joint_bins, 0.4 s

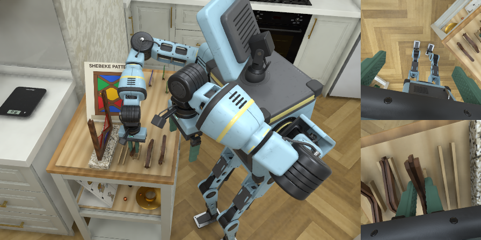R joints -60 142 56 107 94 -60 7, 454 -192 941, 3 4 -100, 85 -53 1, 15. L joints 146 30 -94 91 -53 106 -115, 402 141 1324, 1 -1 -100, 0 -100 1, 110. Torso joints 488. Base. Camera 656 579 1919, -34 -62 -71, -89 45 4

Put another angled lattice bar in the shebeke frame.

154 115 135 135 147 107 190 0 127 128 127 128 128 127 128 255 129 128 128 128
